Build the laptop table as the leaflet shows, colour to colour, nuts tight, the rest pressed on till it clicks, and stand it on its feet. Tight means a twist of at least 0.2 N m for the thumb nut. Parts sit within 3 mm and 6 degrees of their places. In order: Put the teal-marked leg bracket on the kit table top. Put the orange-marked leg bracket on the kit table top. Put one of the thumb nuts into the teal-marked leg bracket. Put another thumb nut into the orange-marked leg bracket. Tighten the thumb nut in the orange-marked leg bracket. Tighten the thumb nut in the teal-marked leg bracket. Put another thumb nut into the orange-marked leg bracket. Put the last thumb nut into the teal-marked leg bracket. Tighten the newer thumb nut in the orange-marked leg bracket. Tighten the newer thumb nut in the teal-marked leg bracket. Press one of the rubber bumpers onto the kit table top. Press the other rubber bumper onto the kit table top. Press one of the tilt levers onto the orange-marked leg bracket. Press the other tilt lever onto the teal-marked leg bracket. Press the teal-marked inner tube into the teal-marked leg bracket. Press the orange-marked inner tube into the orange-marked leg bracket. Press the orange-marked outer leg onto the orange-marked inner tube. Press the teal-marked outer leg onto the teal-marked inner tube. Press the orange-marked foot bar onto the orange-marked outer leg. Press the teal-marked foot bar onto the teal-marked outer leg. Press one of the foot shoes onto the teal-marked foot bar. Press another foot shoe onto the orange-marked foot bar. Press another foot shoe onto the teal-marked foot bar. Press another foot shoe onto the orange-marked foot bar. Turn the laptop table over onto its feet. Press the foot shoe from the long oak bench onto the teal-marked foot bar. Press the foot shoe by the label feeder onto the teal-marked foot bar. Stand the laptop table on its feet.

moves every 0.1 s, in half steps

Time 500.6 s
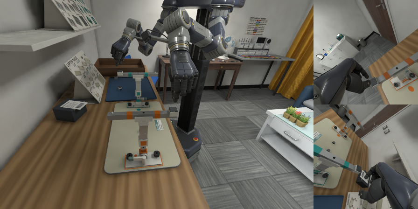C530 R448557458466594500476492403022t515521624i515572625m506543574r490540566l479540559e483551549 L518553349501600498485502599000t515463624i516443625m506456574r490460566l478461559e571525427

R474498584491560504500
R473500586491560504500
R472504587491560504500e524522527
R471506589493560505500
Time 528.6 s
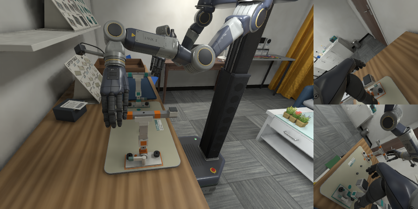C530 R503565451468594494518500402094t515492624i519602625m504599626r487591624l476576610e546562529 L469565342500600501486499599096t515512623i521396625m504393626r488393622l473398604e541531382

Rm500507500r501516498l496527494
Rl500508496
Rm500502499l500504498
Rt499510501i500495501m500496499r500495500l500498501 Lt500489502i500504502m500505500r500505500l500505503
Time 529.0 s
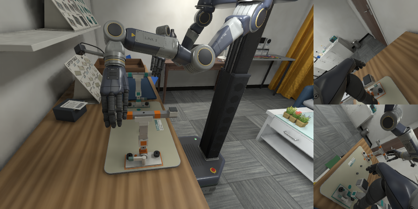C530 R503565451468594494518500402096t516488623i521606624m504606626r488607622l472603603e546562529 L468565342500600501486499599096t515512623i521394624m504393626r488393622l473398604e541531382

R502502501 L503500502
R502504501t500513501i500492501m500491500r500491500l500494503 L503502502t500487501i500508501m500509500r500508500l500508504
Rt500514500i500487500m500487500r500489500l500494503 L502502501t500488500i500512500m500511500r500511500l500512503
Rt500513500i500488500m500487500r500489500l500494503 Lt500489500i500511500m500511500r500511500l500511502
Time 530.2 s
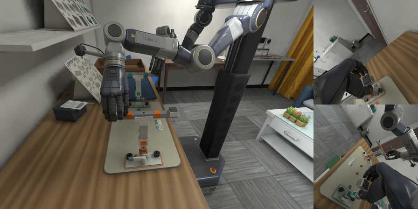C530 R503566451468594494518500402037t515520624i521572626m504572625r488574621l472576609e547562529 L468566342500600501486499599036t515478624i521428625m504427625r488427622l473425609e541531383

Rt500501500i500499500r500499500 Lt501500500m500501500
R503494504 L503492504t500501500
R503470504 L503468504
R502450513497502496500t500495500i500506500m500505500r500505500l501504500 L503446502503502504500t500506500i500495500m500495500r500494500l500495500
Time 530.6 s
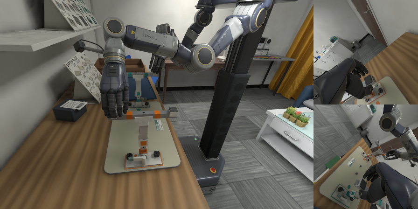C530 R503561451468595494518500402036t515521624i521572626m504572625r488573621l472575609e545561529 L468561342500600501487499599037t515479624i521427626m504427625r488427622l473425609e541530382

R503460557487512479500t500494500i500507500m500507500r500506500l501506500 L510446503513514518500i500494500m500494500r500493500l500494500e523506474
R506478601476522464500l500505500 L517458510522524530500
R504488621471526457500 L531464519526530540500
R496494623468526455500 L533470523524530539500
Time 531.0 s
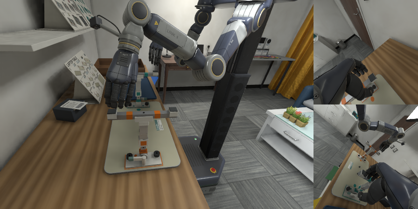C530 R504557469488598482502482402048t515516624i521578626m504579625r488579621l472581609e553564533 L471553344480597516504484599048t515484624i521422626m504421625r488421622l473419609e551537377

R486502620469526453500 L522484514514518524500
R480508615469528453500
R472512608469528453500
R469516602472528452500
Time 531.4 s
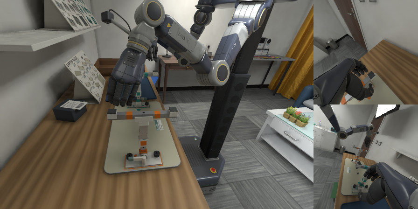C530 R500558493516589458472463411048t515515624i521578626m504579625r488579621l472581609e559565535 L473551346472593524514479597048t515485624i521421626m504421625r488421622l473419609e555541377

R468522594472526452500
R468528583471526454500e491494525
R466534570470528456500
R461540558470528456500
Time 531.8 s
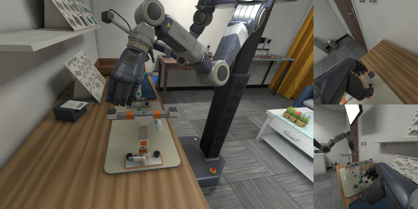C530 R493563510533567434441460430048t515515624i521579626m504579625r488579621l472581609e557564540 L473551346472593524514479597048t515485624i521421626m504421625r488421622l473419609e555541377

R460550544471528454500
R463550530474524460500
R481532514485514478500
hold
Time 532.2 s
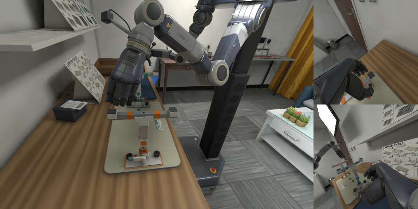C530 R485572517536543417421468448048t515515624i521579626m504579625r488579621l472581609e555563541 L473551346472593524514479597048t515485624i521421626m504421625r488421622l473419609e555541377

hold
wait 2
L502498501
hold
hold
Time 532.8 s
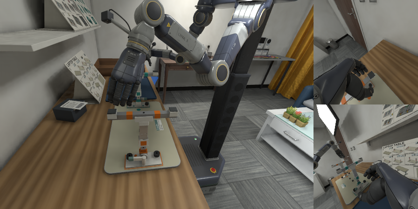C530 R485572517536543417420468449048t515515624i521579626m504579625r488579621l472581609e555563541 L473551346472593524514479597048t515485624i521421626m504421625r488421622l473419609e555541377

L503500499
B501504499
B502513497
B504526494
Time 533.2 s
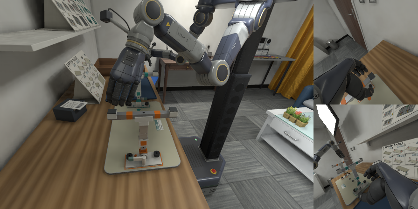C530 R486572515536543417420468449048t515515624i521579626m504579625r488579621l472581609e556563539 L472551345472593523514480597048t515485624i521421626m504421625r488421622l473419609e555541375

B506538492
B507548491
B508554489
B508556488
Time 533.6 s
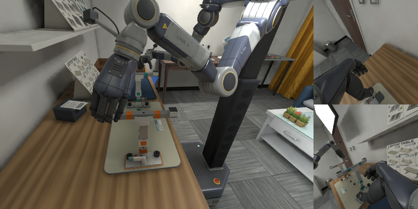C530 R487572495533544416419468451048t515515624i521579626m504579625r488579621l472581609e558563520 L469552325473593525517479596048t515485624i521421626m504421625r488421622l473419609e552541356

B508555488
B508552489
B507545490
B505536493
